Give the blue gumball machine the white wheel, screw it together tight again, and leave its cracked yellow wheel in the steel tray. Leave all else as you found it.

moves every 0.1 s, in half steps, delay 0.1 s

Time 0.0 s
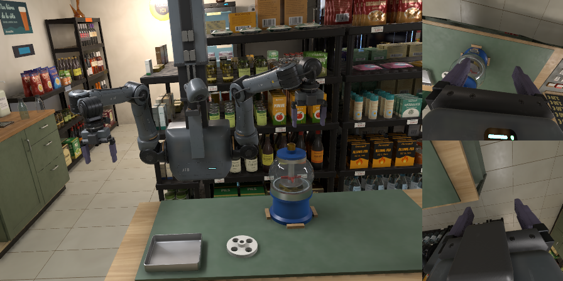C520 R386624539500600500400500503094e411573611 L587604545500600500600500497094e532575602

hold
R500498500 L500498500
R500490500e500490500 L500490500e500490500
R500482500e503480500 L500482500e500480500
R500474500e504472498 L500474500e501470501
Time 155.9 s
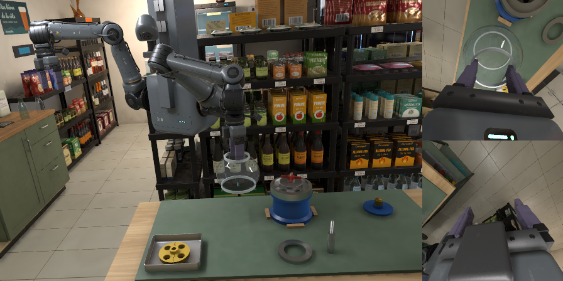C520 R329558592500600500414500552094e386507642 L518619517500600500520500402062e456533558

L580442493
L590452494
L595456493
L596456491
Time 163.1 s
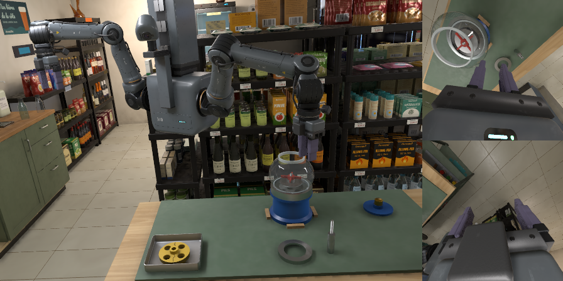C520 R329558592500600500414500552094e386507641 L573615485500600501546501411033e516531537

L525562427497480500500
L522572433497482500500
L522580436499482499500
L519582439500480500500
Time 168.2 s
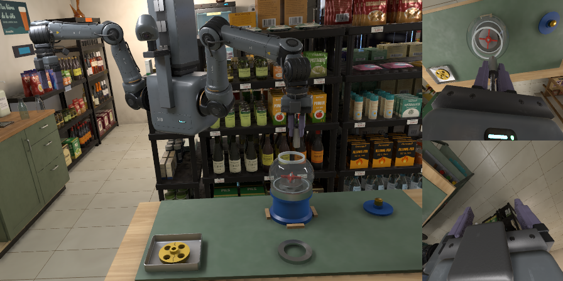C520 R329558592500600500414500552094e386507641 L565599509500600499594499465022e501514558

L494580521501486501500e486522462
L497590506500486500500
L500578500500486500500
L500556500501486499500
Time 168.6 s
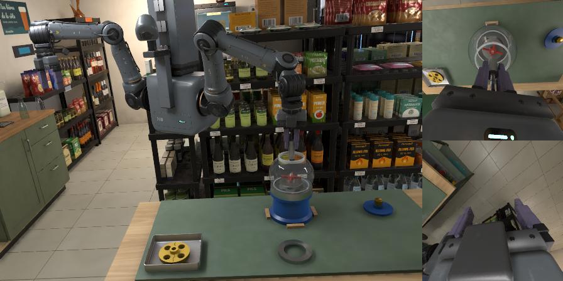C520 R329558592500600500414500552094e386507641 L564615513500600500597500475022e500518552

L500534500
L500520500
L500510500
L500506500
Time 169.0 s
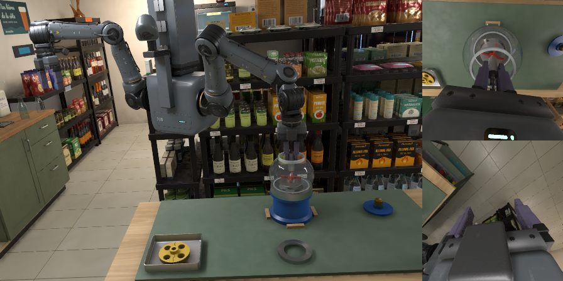C520 R329558592500600500414500552094e386507641 L564625513500600500598500481022e501521547

hold
hold
hold
L500504500
L500512500499498501500
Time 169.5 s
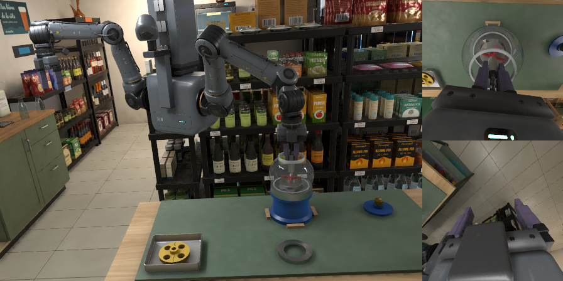C520 R329558592500600500414500552094e386507641 L564625513500600500598500481022e501521547

L500512500
L500508500500500500500
hold
L500502500
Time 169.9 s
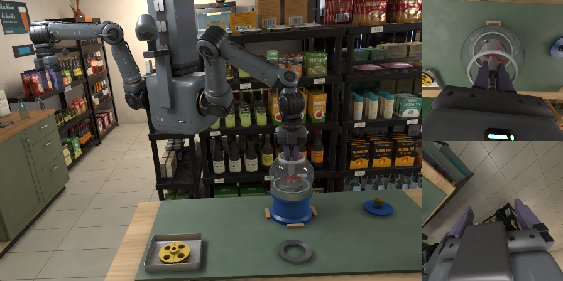C520 R329558592500600500414500552094e386507641 L564628513500600500598500482022e502522545

hold
hold
L500498500
hold
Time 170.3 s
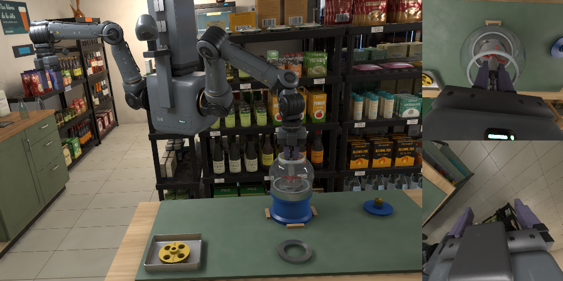C520 R329558592500600500414500552094e386507641 L564628513500600500598500481022e502522545

L500498500500508500500
L500498500500546500500
L500498500500588500500
L500498500500606500500
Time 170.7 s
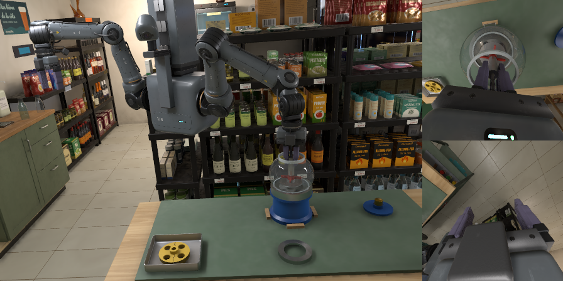C520 R329558592500600500414500552094e386507641 L564628513500600500591500458022e501523544

L500498500500608500500
L500498500500610500500
L501498499500610500500
L501498499500608500500e491520483
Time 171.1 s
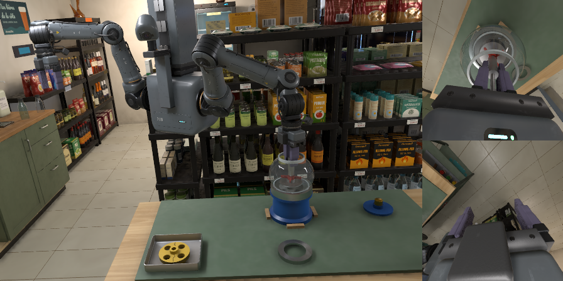C520 R329558592500600500414500552094e386507641 L564628513500600500530500405022e497528539

L501498499500610500500
L501498499500610500500
L501498499500610500500
L501498499501610501500
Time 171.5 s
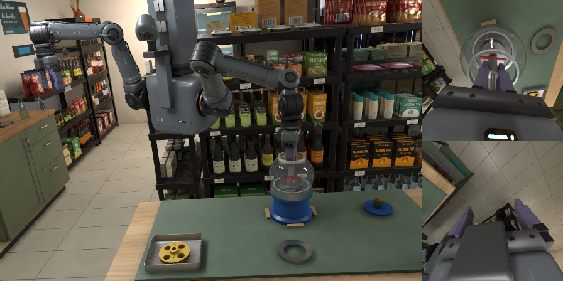C520 R329558592500600500414500552094e386507641 L564628514500600500450500413022e495533535

L501498499501608501500e495520485
L500498497500608500500
L500498497500610500500e497516489
L500498497501610501500e500500500
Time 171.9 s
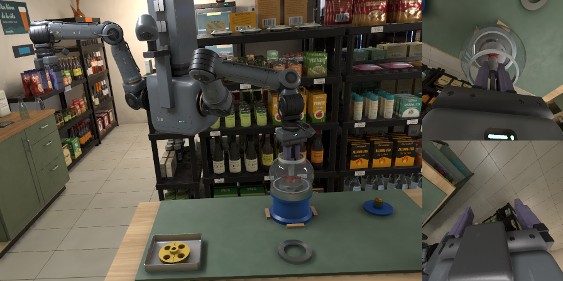C520 R329558592500600500414500552094e386507641 L564628514500600500401500489022e493539530

L500498497500610500500e500500500
L500498497500610500500e502494504
L500498497500610500500e501496501
L500498497500610500500e497504497
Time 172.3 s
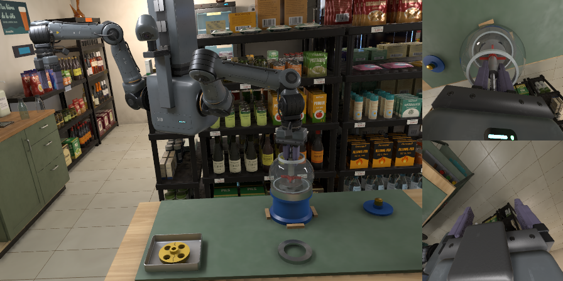C520 R329558592500600500414500552094e386507641 L564628514500600500419500558022e493539531

L499498499500610500500e500498503
L499498499500610500500e499500501
L499498499500610500500e502494504
L499498499500610500500e499496501
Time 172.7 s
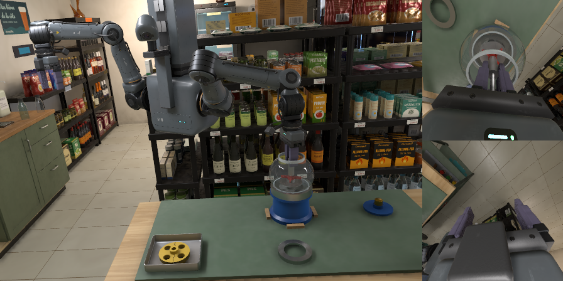C520 R329558592500600500414500552094e386507642 L564628513500600500489500599022e493539530

L499498499500608500500e497504497
L499498499500608500500e500496503
L499500499500602500511
L499500499500564500500e497504497
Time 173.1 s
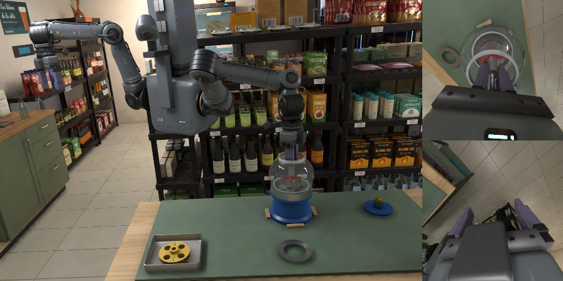C520 R329558592500600500414500552094e386507641 L564628513500600499565500576022e494539530

hold
L500500500501502499500
L500500503501500499500
hold
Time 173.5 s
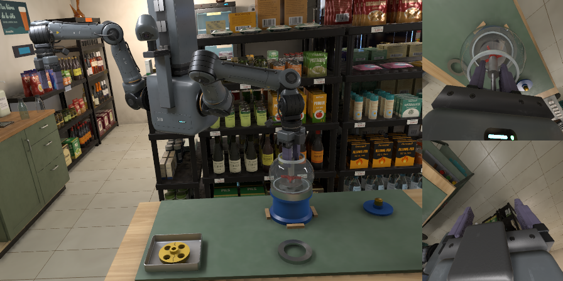C520 R329558592500600500414500552094e386507641 L564628513500600500578500562033e493540530

L500500500
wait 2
L500500500500454500500
L500500500500406500500e509478514
L500500500500392500500
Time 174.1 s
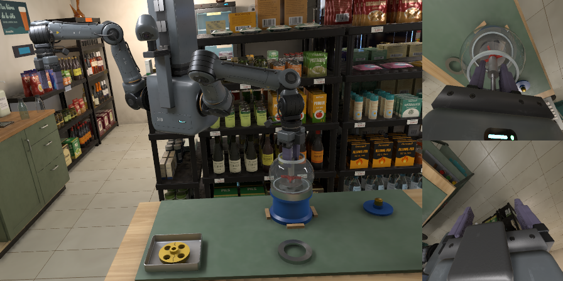C520 R329558592500600500414500552094e386507641 L564628513500600500569500573033e493539530

L500500500500390500500
L500500500500390500500e511474521
L500500500499390499500
L500500500499390499500
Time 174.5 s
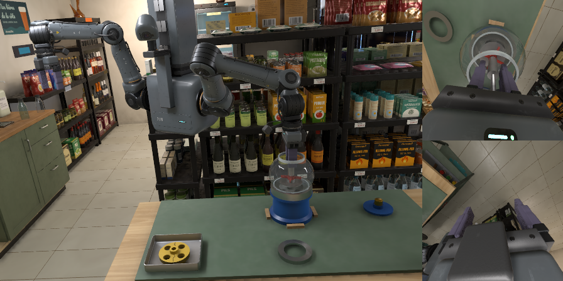C520 R329558592500600500414500552094e386507641 L564628513500600500493500600033e495534534

L500500500500390500500e513474521
L500500500500390500500
L500500500500390500500
L500500500500392500500e514478524
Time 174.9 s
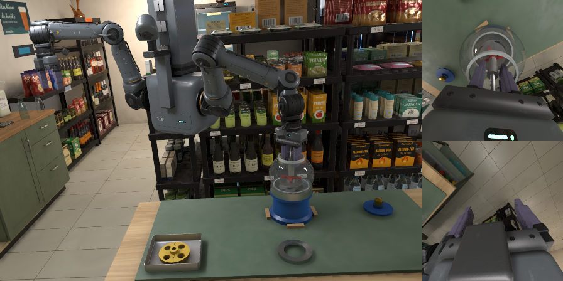C520 R329558592500600500414500552094e386507641 L564629513500600500415500552033e499527540

L500498500499392499500
L500498500499390499500
L500500500500390500500e519476523
L500500500500390500500
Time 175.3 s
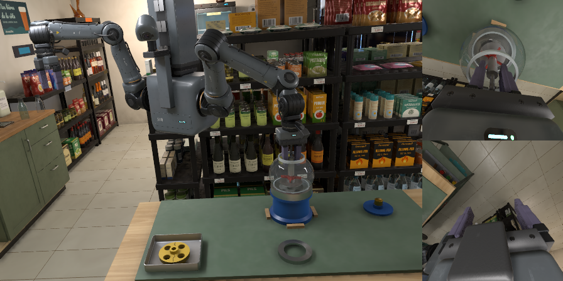C520 R329558592500600500414500552094e386507642 L564628513500600500402500482033e501524544

L500500500500390500500
L500500500500390500500e521482525
L500500500500392500500
L500500500500392500500
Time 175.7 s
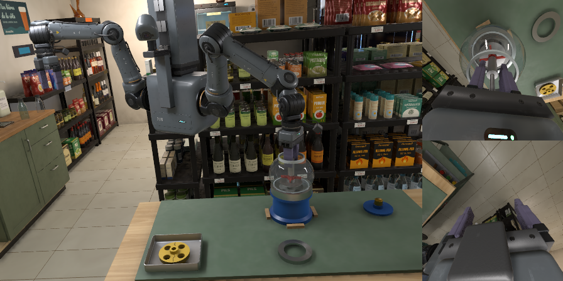C520 R329558592500600500414500552094e386507641 L564628513500600500448500415033e505519549

L500500500500390500500
L500500500500390500500e510494512
L500500500501390499500e500500500
L500500500500392500500e500500500
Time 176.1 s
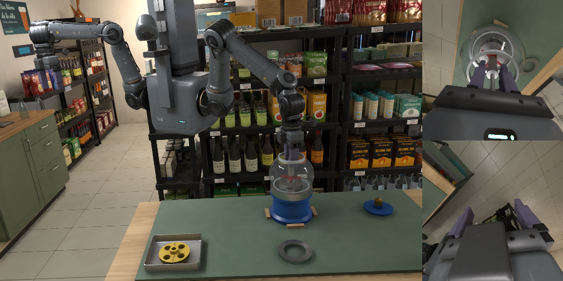C520 R329558592500600500414500552094e386507641 L564629513500600500538500407033e509516553

L501498499500392500500e501500501
L500500500500390500500e504498504
L499500499500398500478
L500500500500440500500
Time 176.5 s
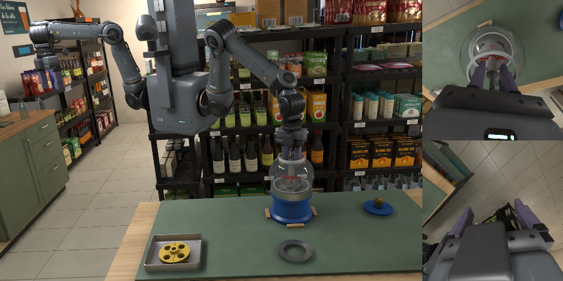C520 R329558592500600500414500552094e386507641 L564628513500600500594500465033e510516555

L500500500500484500500
L500500500500502500500
hold
hold
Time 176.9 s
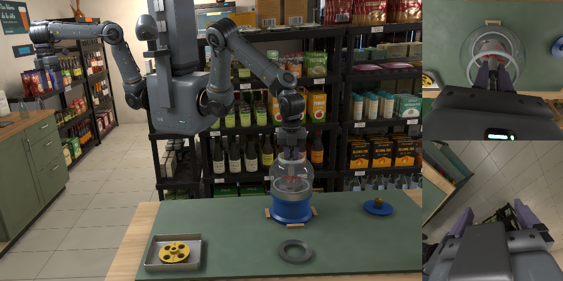C520 R329558592500600500414500552094e386507641 L564628513500600500598500480022e511515555

hold
hold
L500500500500546500500
L500500500500592500500
L500500500500608500500
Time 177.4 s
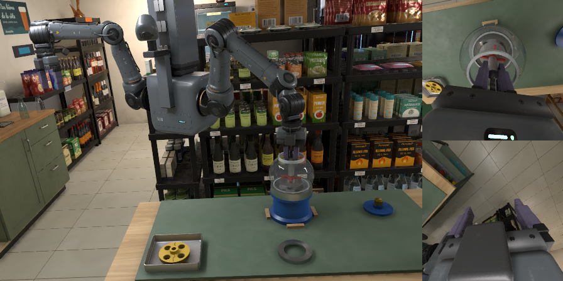C520 R329558592500600500414500552094e386507641 L564628513500600500590500457022e510516554

L500500500500610500500
L500500500500610500500
L500500500500610500500e482518478
L501500499500610500500
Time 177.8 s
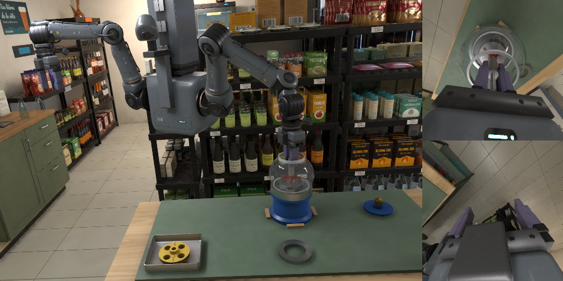C520 R329558592500600500414500552094e386507641 L564628513500600500529500404022e504520548

L501500499500610500500
L501500499500608500500
L501500499500608500500e485520478
L501500499500610500500
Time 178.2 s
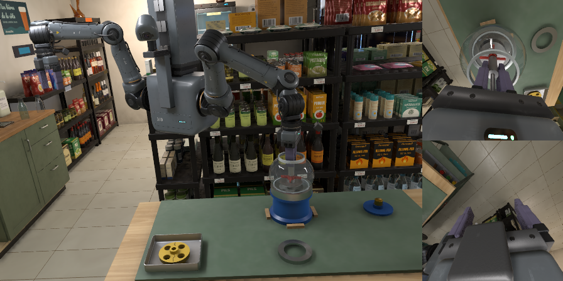C520 R329558592500600500414500552094e386507641 L564628514500600500449500414022e500524543

L501500499500610500500
L500500497500610500500
L500500497500610500500e488522481
L500500497500610500500
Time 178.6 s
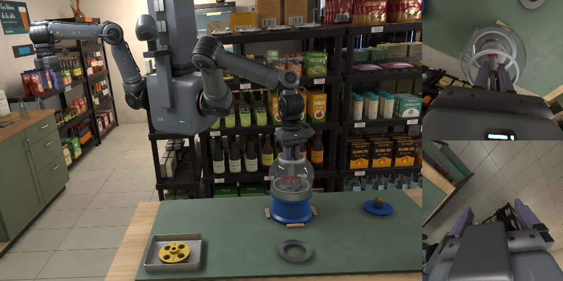C520 R329558592500600500414500552094e386507641 L564629514500600500402500481022e497530538

L500500497500610500500
L500500497500610500500e490522482
L500500497500610500500
L500500497500608500500
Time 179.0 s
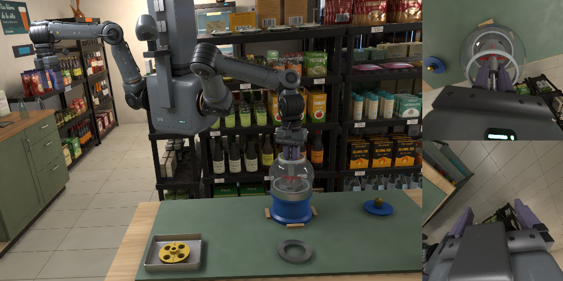C520 R329558592500600500414500552094e386507641 L564629514500600500420500560022e495535533

L499500499500610500500e490522485
L499500499500610500500e493514490
L499500499500610500500e497500500
L499500499500610500500e497502500
